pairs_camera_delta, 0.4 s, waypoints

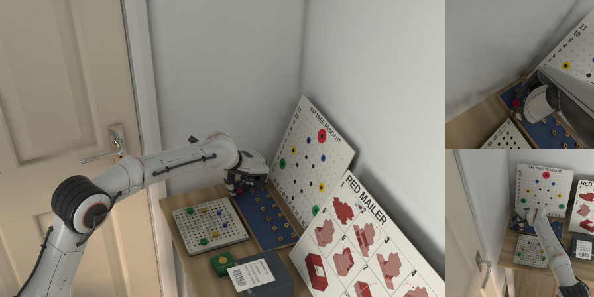R 52 120 1702, -7 73 68, 71 -44 54, 11, tips 21 44 176, 25 89 178, 6 62 105, -14 57 93, -30 55 85. Base. Camera 1169, -2 -79 -61

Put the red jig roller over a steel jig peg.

position x=+4 y=-2 z=+4 grip=-1 thumb thumb_x=+0 thumb_y=+0 thumb_z=+0 index index_x=+0 index_y=+0 index_z=+0 middle middle_x=-1 middle_y=+0 middle_z=+0 ring ring_x=+0 ring_y=+0 ring_z=+0 little little_x=+0 little_y=+0 little_z=+0 | base forward=+0 left=+0 turn_left=+0.0
